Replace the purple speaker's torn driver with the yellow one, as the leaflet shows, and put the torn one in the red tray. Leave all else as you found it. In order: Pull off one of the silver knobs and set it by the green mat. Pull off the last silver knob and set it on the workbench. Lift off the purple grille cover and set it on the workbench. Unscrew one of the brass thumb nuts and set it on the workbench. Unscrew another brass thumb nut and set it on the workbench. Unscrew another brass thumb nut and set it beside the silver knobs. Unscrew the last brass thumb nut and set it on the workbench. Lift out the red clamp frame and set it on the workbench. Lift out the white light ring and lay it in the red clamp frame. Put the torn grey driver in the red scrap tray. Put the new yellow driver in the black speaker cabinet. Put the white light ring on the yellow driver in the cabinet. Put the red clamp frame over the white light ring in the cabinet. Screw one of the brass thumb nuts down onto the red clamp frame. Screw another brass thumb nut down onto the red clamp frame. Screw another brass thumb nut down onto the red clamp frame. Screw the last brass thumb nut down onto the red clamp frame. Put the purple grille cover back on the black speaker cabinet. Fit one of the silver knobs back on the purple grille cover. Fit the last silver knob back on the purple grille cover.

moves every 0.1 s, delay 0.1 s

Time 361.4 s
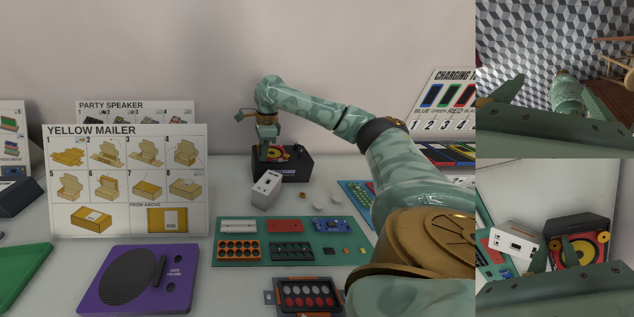C534 R524588380500600500483500599028e582548339 L395581168500600500520500598110e445509118 E456534

R500499499500511500500
R500499500500527500500
R500499500500543500500
R500499500500555500493
R500499500500560500500
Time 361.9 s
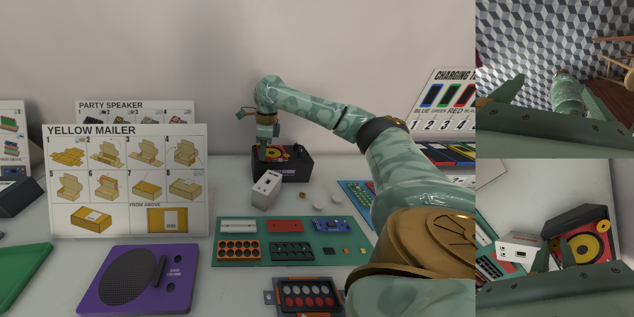C534 R524588380500600500538500592021e582547339 L395581168500600500520500598110e445509118 E456534

R500499500500561500500
R500499500500562501500
R500499500500558501500
R500499500500537501500
hold
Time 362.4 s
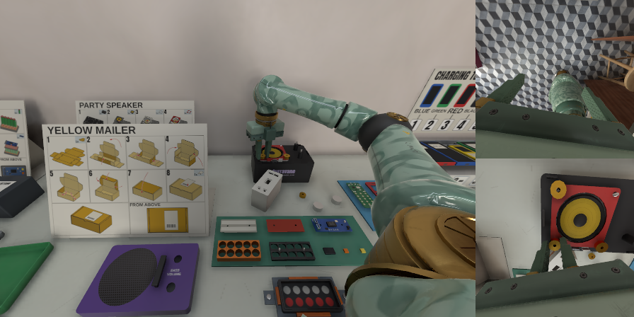C534 R524588380500600500598500520021e583545339 L395581168500600500520500598110e445509118 E456534

R500499500500502500500
hold
hold
R500499500500487500510
R500499500500472500507
R500500500500457500500
